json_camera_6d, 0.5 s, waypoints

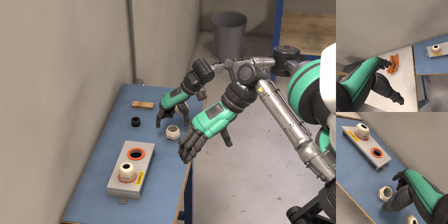R 14 39 1881, 3 80 61, -100 7 -4, 53, tips 15 1 125, 15 94 126, 6 43 74, -10 40 66, -21 39 59. L 92 86 1354, 3 79 61, 96 -20 21, 96, tips 15 12 123, 21 -106 124, 4 -106 125, -13 -107 122, -28 -104 102. Camera 1243, -3 -79 -61
{"right": {"position": [0.014, 0.039, 1.881], "rotation": [0.075, 0.602, -0.795, -0.997, 0.066, -0.044], "gripper": 0.053, "thumb": [0.015, 0.001, 0.125], "index": [0.015, 0.094, 0.126], "middle": [0.006, 0.043, 0.074], "ring": [-0.010, 0.040, 0.066], "little": [-0.021, 0.039, 0.059]}, "left": {"position": [0.092, 0.086, 1.354], "rotation": [-0.287, -0.580, 0.763, 0.958, -0.196, 0.211], "gripper": 0.096, "thumb": [0.015, 0.012, 0.123], "index": [0.021, -0.106, 0.124], "middle": [0.004, -0.106, 0.125], "ring": [-0.013, -0.107, 0.122], "little": [-0.028, -0.104, 0.102]}}

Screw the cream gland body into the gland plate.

{"right": {"position": [0.015, 0.053, 1.895], "rotation": [0.077, 0.604, -0.794, -0.997, 0.067, -0.046], "gripper": 0.038, "thumb": [0.015, 0.011, 0.125], "index": [0.015, 0.084, 0.126], "middle": [0.006, 0.043, 0.074], "ring": [-0.010, 0.040, 0.065], "little": [-0.021, 0.039, 0.060]}, "left": {"position": [0.092, 0.087, 1.354], "rotation": [-0.289, -0.579, 0.762, 0.957, -0.198, 0.213], "gripper": 0.096, "thumb": [0.015, 0.012, 0.123], "index": [0.021, -0.106, 0.124], "middle": [0.004, -0.106, 0.125], "ring": [-0.013, -0.107, 0.122], "little": [-0.028, -0.104, 0.102]}}
